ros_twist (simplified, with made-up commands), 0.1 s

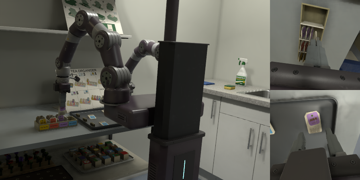R 560 -205 58, 1 0 -100, 12 -99 0, 50. L 429 287 128, 7 -1 -100, -100 0 -7, 1. Base. Camera -887 774 475, 79 -58 -18, -58 -81 5

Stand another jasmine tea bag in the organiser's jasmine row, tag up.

right_twist: {linear: {x: 0.000, y: -0.001, z: -0.120}, angular: {x: 0.00, y: 0.00, z: 0.00}}
right_gripper: {position: 0.050}
left_twist: {linear: {x: 0.006, y: 0.007, z: -0.126}, angular: {x: 0.00, y: 0.00, z: 0.00}}
left_gripper: {position: 0.000}
cmd_vel: {linear: {x: 0.000, y: 0.000}, angular: {z: 0.00}}
